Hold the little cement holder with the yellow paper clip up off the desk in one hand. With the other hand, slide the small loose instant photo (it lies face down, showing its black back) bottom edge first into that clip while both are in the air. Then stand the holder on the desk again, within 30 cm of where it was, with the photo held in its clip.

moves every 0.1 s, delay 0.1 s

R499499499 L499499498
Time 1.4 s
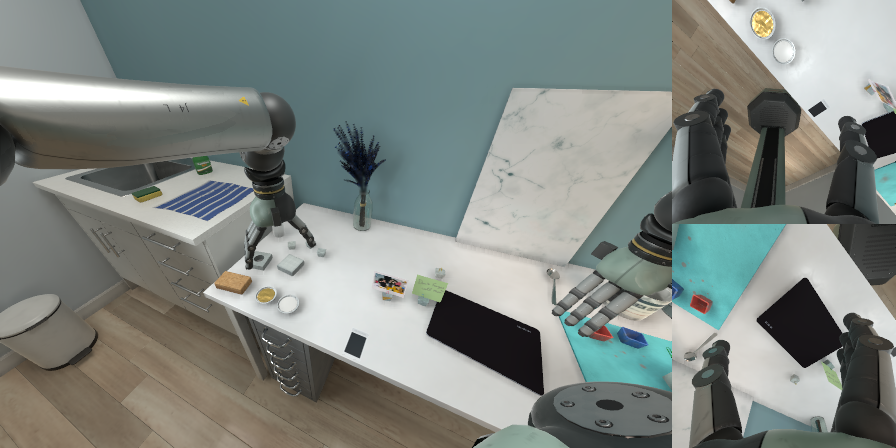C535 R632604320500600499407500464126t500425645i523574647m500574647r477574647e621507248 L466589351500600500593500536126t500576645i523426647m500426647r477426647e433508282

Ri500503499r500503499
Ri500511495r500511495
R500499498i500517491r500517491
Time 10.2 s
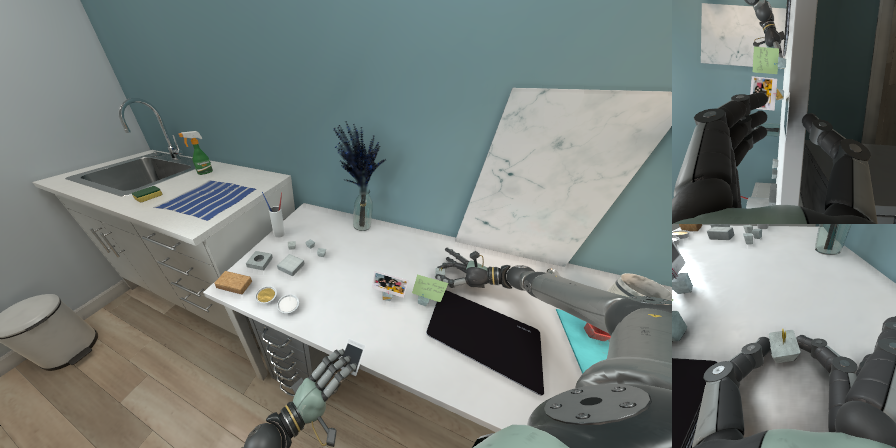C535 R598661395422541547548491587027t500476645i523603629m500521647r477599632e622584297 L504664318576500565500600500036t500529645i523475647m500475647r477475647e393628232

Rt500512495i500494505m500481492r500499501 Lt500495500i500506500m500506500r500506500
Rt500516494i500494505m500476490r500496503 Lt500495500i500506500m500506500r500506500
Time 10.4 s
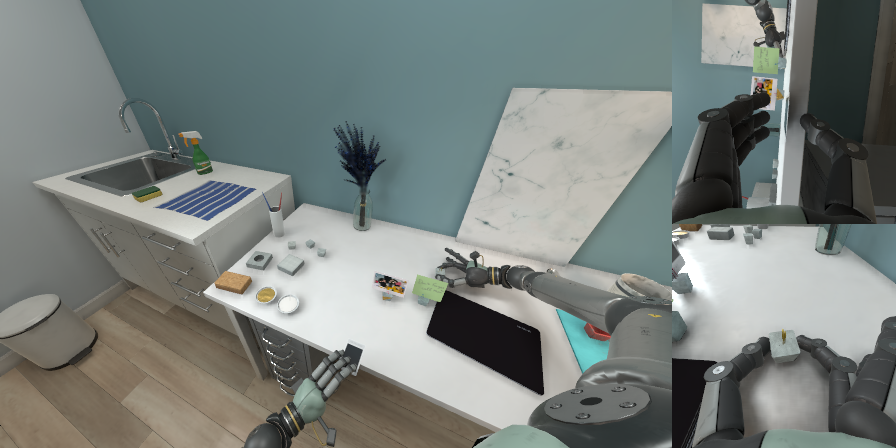C535 R598661395422541547548491587024t500477645i523599632m500519646r477598634e622584297 L504664318576500565500600500030t500526645i523478647m500478647r477478647e393628232

Ri500494505r500494504 Lt500495500i500506500m500506500r500506500
Ri500494505m500477491r500494505 Lt500495500i500506500m500506500r500506500
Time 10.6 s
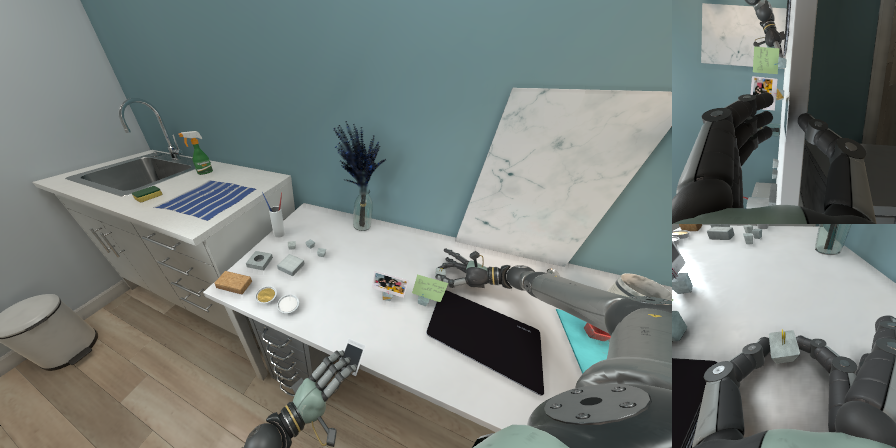C535 R598661395422541547548491587024t500478644i523596635m500519646r477594636e622584297 L504664318576500565500600500024t500524645i523482647m500482647r477482647e393628232

Ri500493505r500493504 Lt500495500i500506500m500506500r500506500
Ri500493504r500493504 Lt500495500i500506500m500506500r500506500
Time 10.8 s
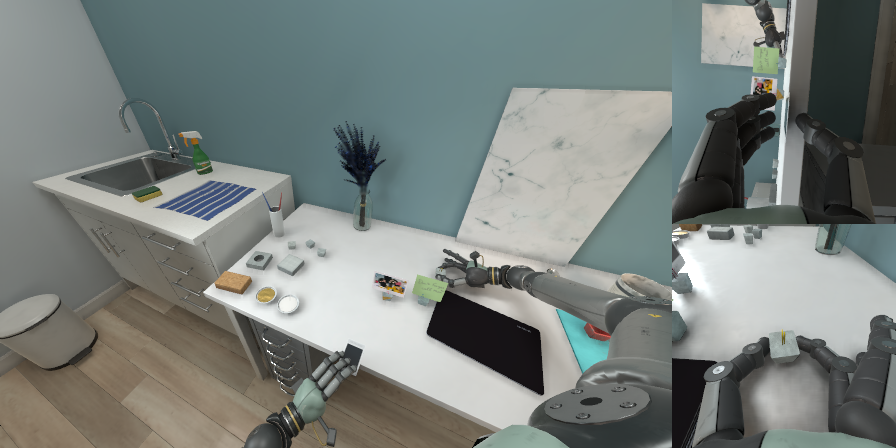C535 R598661395422541547548491587023t500478644i523593637m500519646r477592638e622584297 L504664318576500565500600500020t500522645i523484647m500484647r477484647e393628232

Ri500493504r500493504 Lt500495500i500506500m500506500r500506500
Ri500493504r500493504 Lt500495500i500506500m500506500r500506500
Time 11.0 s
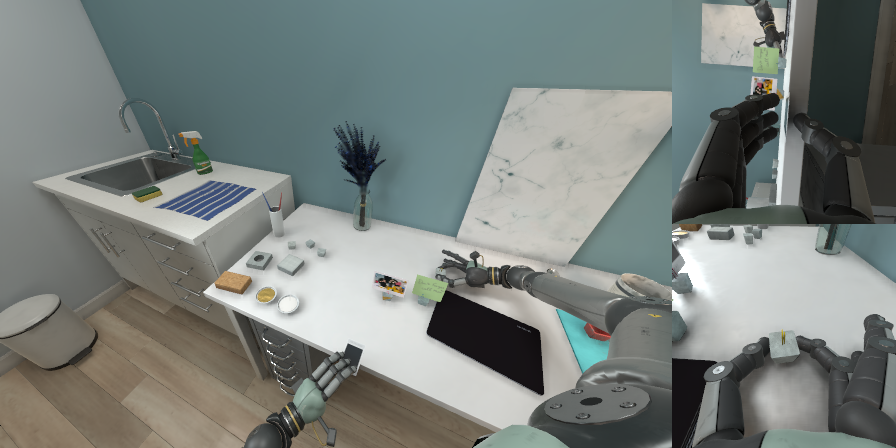C535 R598661395422541547548491587023t500478644i523588640m500519646r477586641e622584297 L504664318576500565500600500012t500518645i523488647m500488647r477488647e393628232

Ri500493504r500493504 Lt500495500i500506500m500506500r500506500
Ri500493504r500494503 Lt500495500i500506500m500506500r500506500
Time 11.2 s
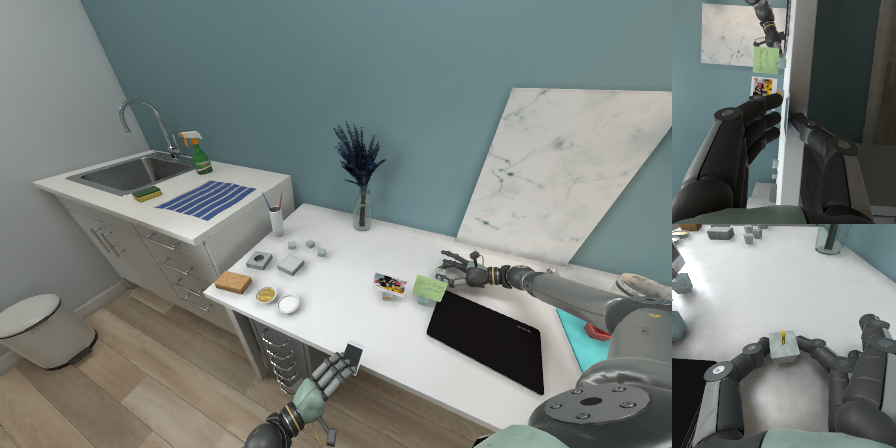C535 R598661395422541547548491587023t500478644i523584642m500519646r477583643e622584297 L504664318576500565500600500006t500516645i523492647m500492647r477492647e393628232

Ri500493503 Lt500495500i500505500m500505500r500505500
Lt500495500i500504499m500504499r500504499
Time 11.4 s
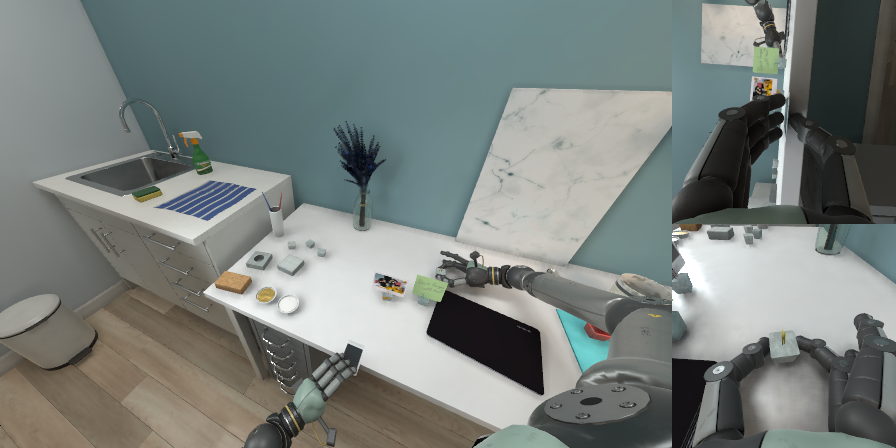C535 R598661395422541547548490587023t500478644i523580644m500519646r477581644e622584297 L504664318576500565500600500001t500513645i523494647m500494647r477494647e393628232

Rt500516494r500496501 Lt500495500
Lt500495500
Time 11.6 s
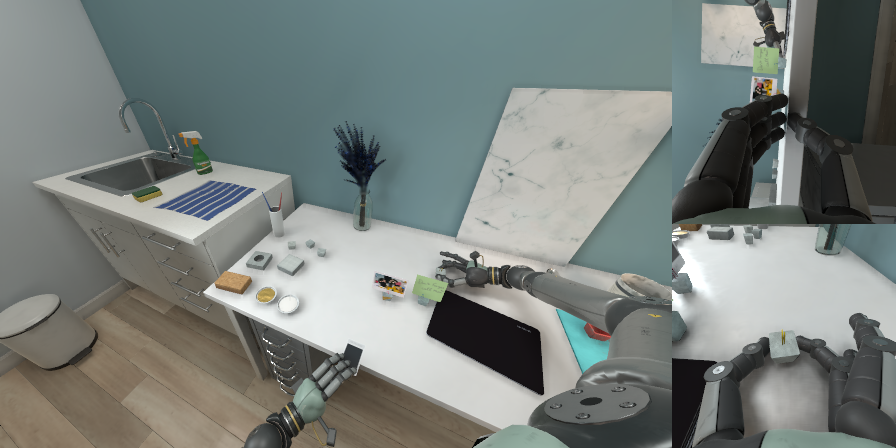C535 R598661395422541547548490587023t500478644i523578645m500519646r477579644e622584297 L504664318576500565500600500000t500511646i523495647m500495647r477495647e393628232

Lt500497498i500502499m500502499r500502499
Lt500492496i500506498m500506498r500506498
R499498499 L500498499t500486492i500509496m500509496r500509496
R499493498 L500492499t500485492i500509496m500509496r500509496
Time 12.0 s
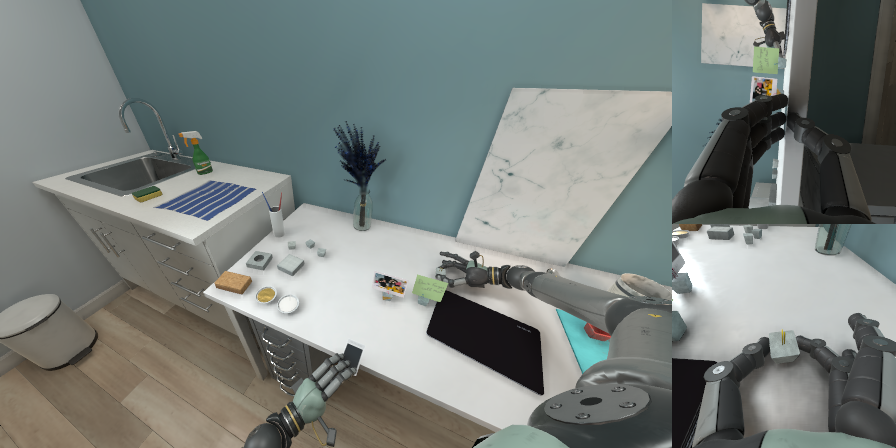C535 R598661395422541547548490587023t500478644i523578645m500519646r477579644e622584297 L504664318576500565500600500000t500510645i523497646m500497646r477497646e393628232

R499486498 L499486499499500501500
R498478498 L499478500497500501500t500486493
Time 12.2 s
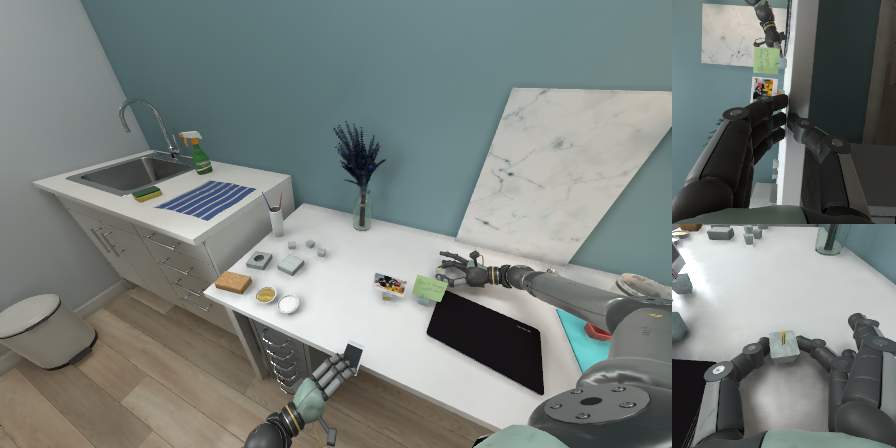C535 R598659395422541547548491587023t500478644i523578645m500519646r477578644e623582296 L504662318576500565500600500000t500510644i523497646m500497646r477497646e392627232

R495473496501500500500 L500470503495500502500
R490465495 L502461509491500504500e485483516
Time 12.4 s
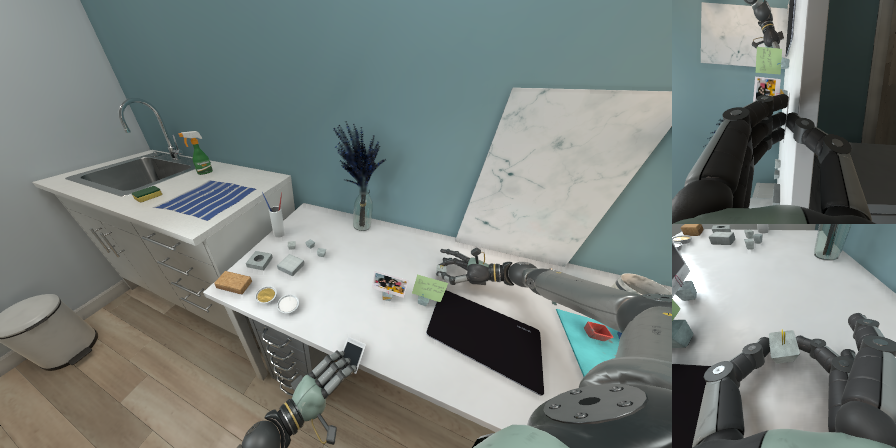C535 R597655395422541547548490587023t500478644i523578645m500519646r477578645e625578294 L504657318576503565499600497000t500510644i523497646m500497646r477497646e389625232

R485459493501500499500 L504454513487500505500e485478525
R478459491502499499500 L505453516485500506500e489475532
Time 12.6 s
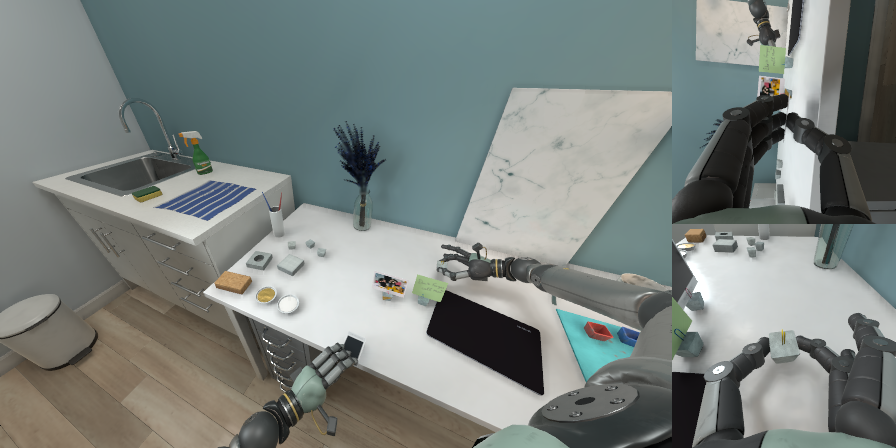C535 R595647394422541548548490587023t500478644i523578645m500519646r477578645e628570291 L505648321575511565495599489000t500510644i523497646m500497646r477497646e386621238

R472463489503499499500 L506456518485500507500e493472540
R467469487503500499500 L507458520484500507500
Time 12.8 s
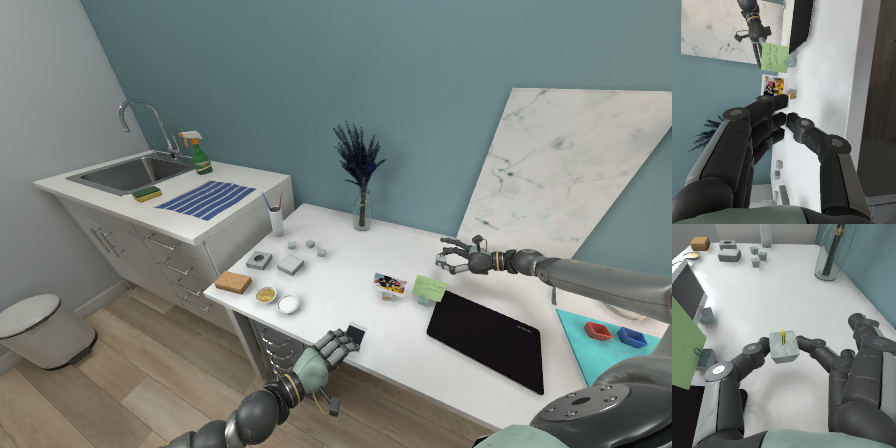C535 R588637392422540549548487587023t500478644i523578645m500519646r477577645e630561289 L506636326574524563490596475000t500510644i523497646m500497646r477497646e384615246

R464474486503500499500 L506461521484500507500
R461478485504500499500 L506461522484500507500
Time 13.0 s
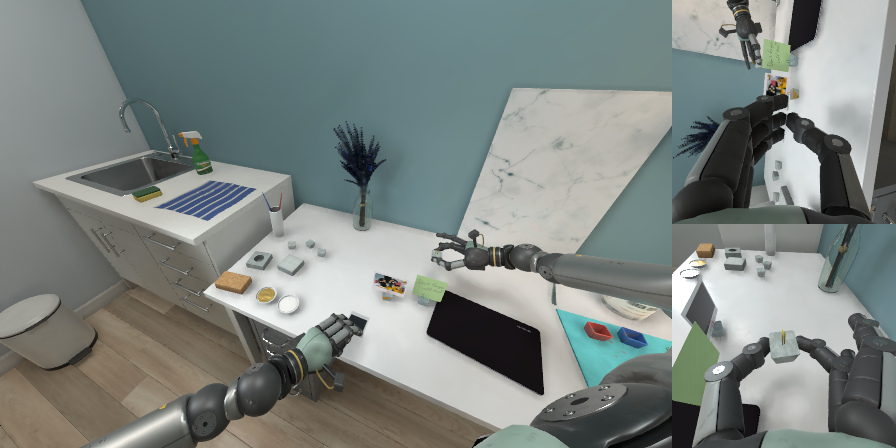C535 R581631390423540550548485586023t500478644i523578645m500519646r477577645e631554287 L508628331572535559485592464000t500510644i523497646m500497646r477497646e385607257

R460482484504500498500 L507464521484500507500
R458486483504499498500 L507465522484500507500
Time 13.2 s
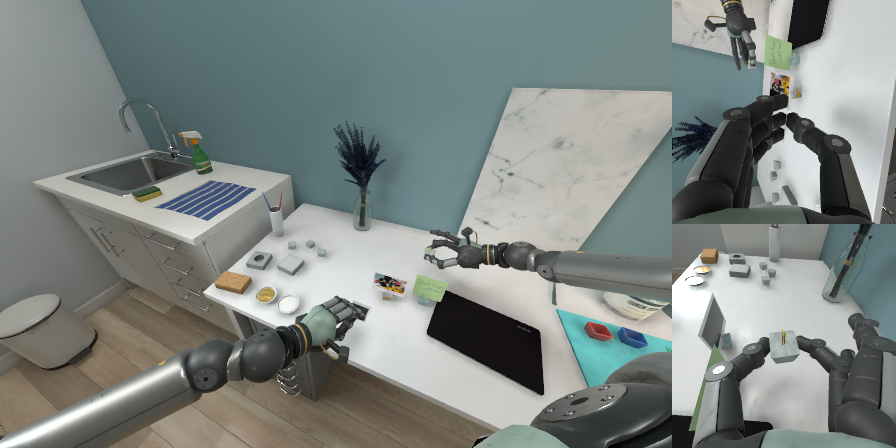C535 R574628388424540551548482586023t500478644i523578645m500519646r477577645e631549286 L509622334571542556482588457000t500510644i523497646m500497646r477497646e388598268

R457488483505499498500 L507466523483500507500e525444549
R457491483505500499500 L506467523482500508500
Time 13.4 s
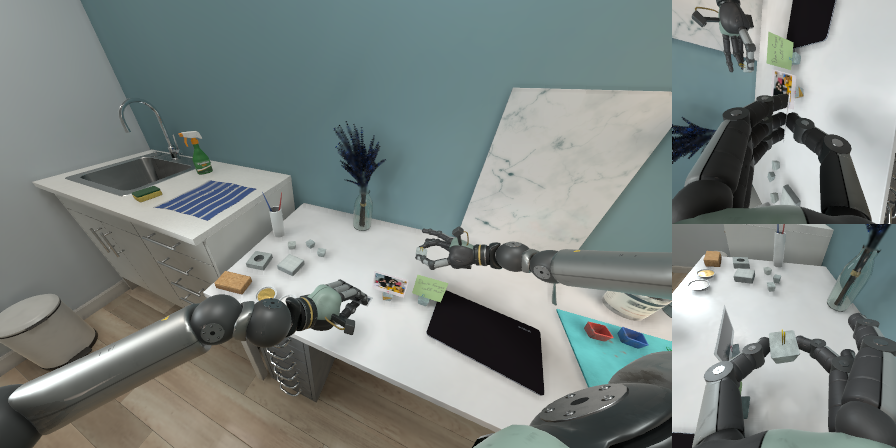C535 R563625383424539552547478585023t500478644i523578645m500519646r477577645e631546285 L511613341568555549477579444000t500510644i523497646m500497646r477497646e393586278

R457493484504500499500 L507468523483499508500
R456495483504500498500 L507469524484499507500
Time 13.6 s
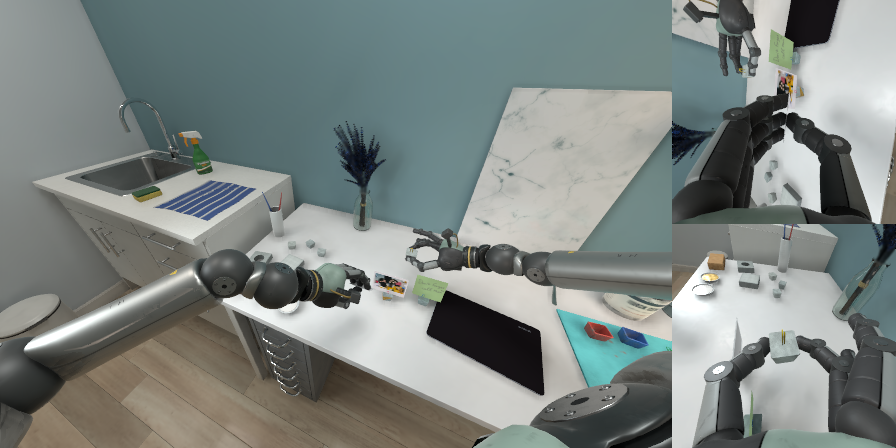C535 R553624380425538553547475585023t500478644i523578645m500519646r477577645e631546285 L513606346564564542473570434000t500510644i523497646m500497646r477497646e400575286

R456496483504500498500 L508470525484500507500
R456497483504499498500 L508471525483500507500
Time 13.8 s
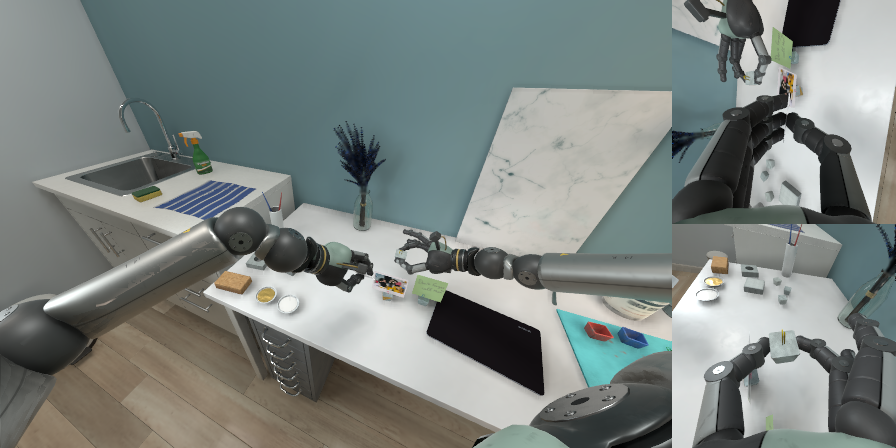C535 R544623377425538555547472584023t500478644i523578645m500519646r477577645e631547286 L514600351561572534469560426000t500510644i523497646m500497646r477497646e408565291

R457497483504499499500 L509474524484499507500e550446516
R463498485504500499500 L508481522486499506500e550449510
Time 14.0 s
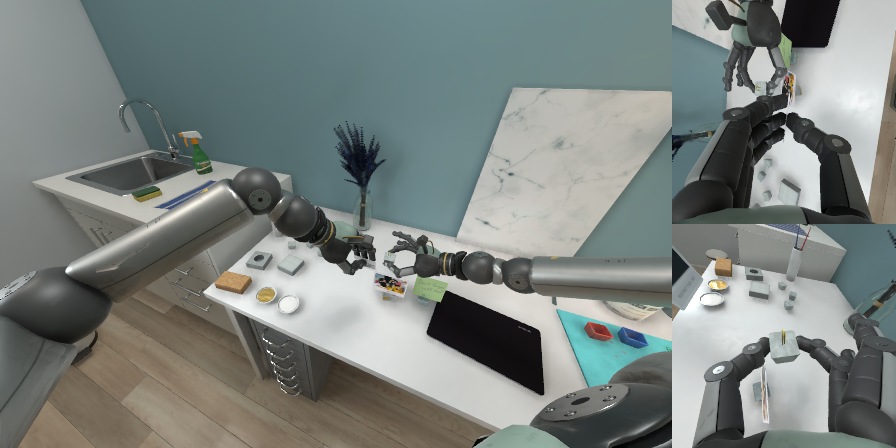C535 R537623375425537555546469583023t500478644i523578645m500519646r477577645e631551287 L516596355558577526467551421000t500510644i523497646m500497646r477497646e419553295

R471497487503500499500 L506488519489499505500e545460504
R479495489502500499500 L504496515493499503500e538474502
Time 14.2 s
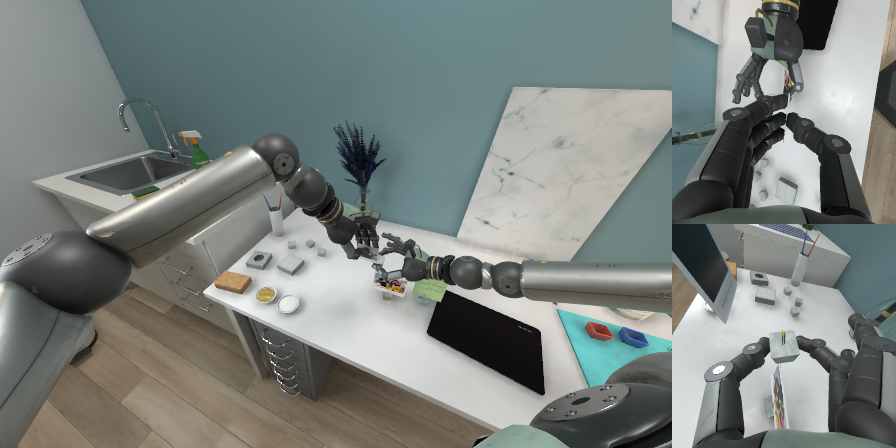C535 R528622371426536556546466582023t500478644i523578645m500519646r477577645e630554288 L518592361554582517465540415000t500510644i523497646m500497646r477497646e428544296

R486494492 L501502510497500502500e526488501
R493496496 L500503504499500501500e513495500
